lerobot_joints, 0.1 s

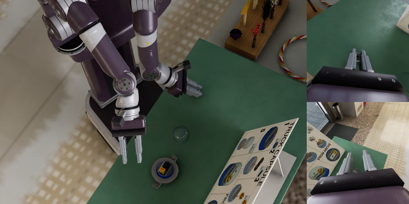R joints 0 -8 65 69 107 -28 95, 574 -289 263, 64 -44 -63, -58 -82 -1, 32. L joints -42 35 46 87 -75 47 -18, 417 81 28, 45 55 -70, 77 -64 -1, 15. Torso joints 748. Camera 1112 -473 1614, -42 22 -88, 60 80 -8
{"right_j1.pos": 0.1, "right_j2.pos": -7.9, "right_j3.pos": 65.1, "right_j4.pos": 68.8, "right_j5.pos": 106.8, "right_j6.pos": -27.6, "right_j7.pos": 95.4, "right_grip.pos": 34, "left_j1.pos": -42.0, "left_j2.pos": 34.6, "left_j3.pos": 46.4, "left_j4.pos": 86.6, "left_j5.pos": -75.2, "left_j6.pos": 47.2, "left_j7.pos": -18.0, "left_grip.pos": 16, "t1.pos": 748.1}

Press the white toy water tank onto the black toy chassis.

{"right_j1.pos": 0.0, "right_j2.pos": -8.0, "right_j3.pos": 65.1, "right_j4.pos": 68.8, "right_j5.pos": 106.8, "right_j6.pos": -27.6, "right_j7.pos": 95.4, "right_grip.pos": 34, "left_j1.pos": -41.8, "left_j2.pos": 29.7, "left_j3.pos": 45.8, "left_j4.pos": 90.4, "left_j5.pos": -76.4, "left_j6.pos": 45.5, "left_j7.pos": -21.1, "left_grip.pos": 0, "t1.pos": 748.1}
